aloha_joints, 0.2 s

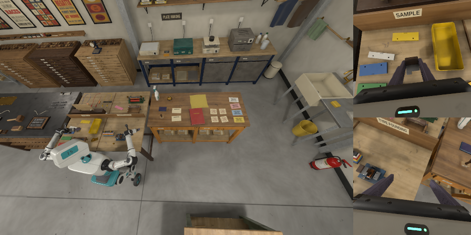R joints -22 120 34 110 -67 57 11, 508 -296 182, 47 22 -86, 42 -91 0, 128. L joints 88 101 -74 111 -97 76 24, 427 542 109, 49 12 -87, 23 -97 0, 44. Torso joints 313. Base. Camera -9 -1036 1601, 48 14 -86, 18 -98 -6
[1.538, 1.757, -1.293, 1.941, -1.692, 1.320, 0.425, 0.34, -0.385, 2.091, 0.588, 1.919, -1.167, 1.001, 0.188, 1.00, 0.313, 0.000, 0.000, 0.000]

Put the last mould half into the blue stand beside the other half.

[1.540, 1.758, -1.288, 1.945, -1.691, 1.326, 0.428, 0.25, -0.384, 2.089, 0.587, 1.920, -1.168, 1.002, 0.187, 1.00, 0.314, 0.000, 0.000, 0.000]
